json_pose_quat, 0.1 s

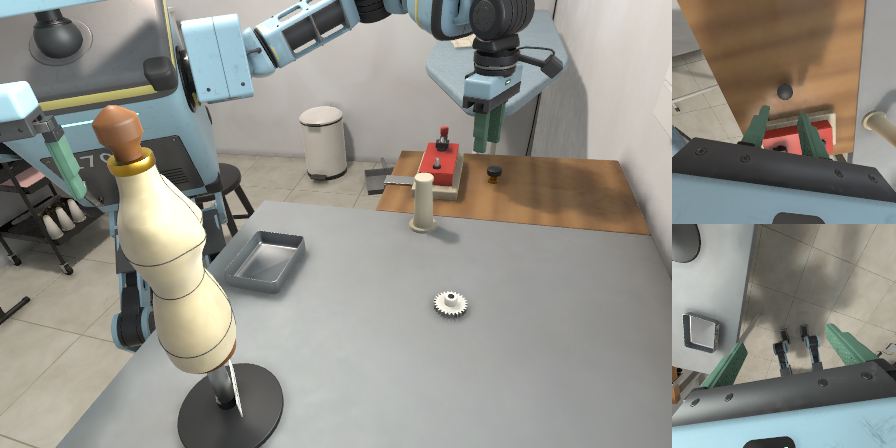R 499 5 192, 0 0 -100, 0 -100 0, 110. L 365 681 79, 0 0 -100, 54 -84 0, 40. Base. Camera 1003 283 410, -82 14 -56, 23 97 -10
{"right": {"position": [0.499, 0.005, 0.192], "rotation": [0.000, 1.000, 0.000, 0.000], "gripper": 0.110}, "left": {"position": [0.365, 0.681, 0.079], "rotation": [0.001, -0.959, -0.283, 0.001], "gripper": 0.040}, "base": [0.000, 0.000, 0.000]}

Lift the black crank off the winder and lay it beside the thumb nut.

{"left": {"position": [0.347, 0.664, 0.087], "rotation": [0.001, -0.993, -0.121, 0.001]}}
